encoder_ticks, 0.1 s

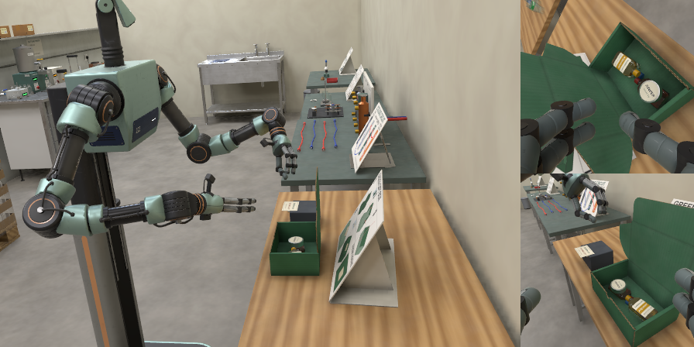R joints -20 42 119 103 -47 20, 428 -174 1063, 45 84 -30, 88 -47 1, 117, tips 0 -68 146, 12 66 147, -12 66 147. L joints 20 11 94 56 -93 -38, 562 135 1043, 24 -70 -68, -55 48 -69, 20, tips 0 19 146, 12 -18 146, -12 -18 147. Torso joints 831. Base. Camera 733 -1478 1599, -16 93 -32, 99 14 -7
1820,2531,3399,3216,1518,2272,117,0,-68,146,12,66,147,-12,66,147,2279,2174,3123,2680,988,1619,20,0,19,146,12,-18,146,-12,-18,147,831,0,0,2048

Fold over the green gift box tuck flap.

1958,2416,3292,3151,1388,2264,102,0,-60,145,12,56,147,-12,56,147,2346,2195,2978,2789,1032,1775,20,0,19,146,12,-18,147,-12,-18,147,831,0,0,2048
